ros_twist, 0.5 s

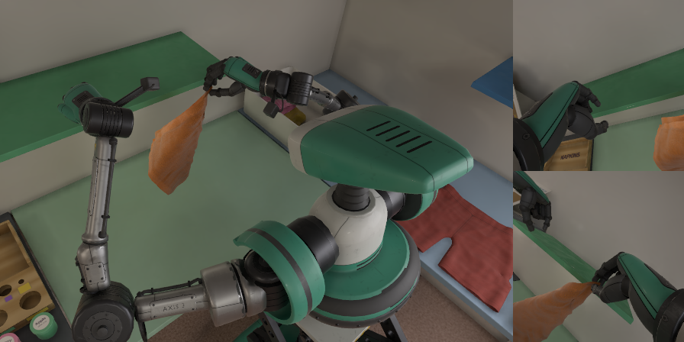R 478 48 465, 62 35 -70, 63 31 71, 1, tips 16 40 123, 21 56 125, 4 55 125, -12 51 122, -28 53 109. L 520 313 476, 43 -23 -87, -90 -19 -39, 20, tips 15 -23 124, 15 -71 125, 7 -44 74, -10 -41 66, -22 -39 59. Base. Camera -160 515 1015, 48 -50 -72, -65 -76 9

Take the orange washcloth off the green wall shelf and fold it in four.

right_twist: {linear: {x: 0.000, y: 0.000, z: 0.000}, angular: {x: 0.00, y: 0.00, z: 0.00}}
right_gripper: {position: 0.000}
right_thumb: {thumb_x: 0.000, thumb_y: 0.000, thumb_z: 0.000}
right_index: {index_x: 0.000, index_y: 0.000, index_z: 0.000}
right_middle: {middle_x: 0.000, middle_y: 0.000, middle_z: 0.000}
right_ring: {ring_x: 0.000, ring_y: 0.000, ring_z: 0.000}
right_little: {little_x: 0.000, little_y: 0.000, little_z: 0.000}
left_twist: {linear: {x: 0.000, y: 0.000, z: 0.000}, angular: {x: 0.00, y: 0.00, z: 0.00}}
left_gripper: {position: 0.020}
left_thumb: {thumb_x: 0.000, thumb_y: 0.000, thumb_z: 0.000}
left_index: {index_x: 0.000, index_y: 0.000, index_z: 0.000}
left_middle: {middle_x: 0.000, middle_y: 0.000, middle_z: 0.000}
left_ring: {ring_x: 0.000, ring_y: 0.000, ring_z: 0.000}
left_little: {little_x: 0.000, little_y: 0.000, little_z: 0.000}
cmd_vel: {linear: {x: 0.000, y: 0.000}, angular: {z: 0.000}}
